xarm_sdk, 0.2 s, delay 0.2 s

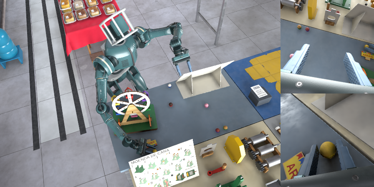R 675 -397 26, 76 45 -47, 52 -86 1, 34. L 608 51 424, 65 -34 -68, -46 -89 0, 68. Base. Camera 1173 -895 1631, -45 41 -79, 75 66 -9
right.set_servo_cartesian([674.9, -396.9, 25.7, 178.6, -62.2, 32.4])
right.set_gripper_position(267)
left.set_servo_cartesian([608.2, 51.4, 424.0, 179.8, -47.4, -27.3])
left.set_gripper_position(524)
base.move(0.0, 0.0, 0.0)

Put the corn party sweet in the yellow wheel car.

right.set_servo_cartesian([674.9, -396.9, 31.7, 178.6, -62.2, 32.4])
right.set_gripper_position(236)
left.set_servo_cartesian([608.5, 51.4, 424.0, 179.8, -47.4, -27.3])
base.move(-0.2, -0.1, 0.0)
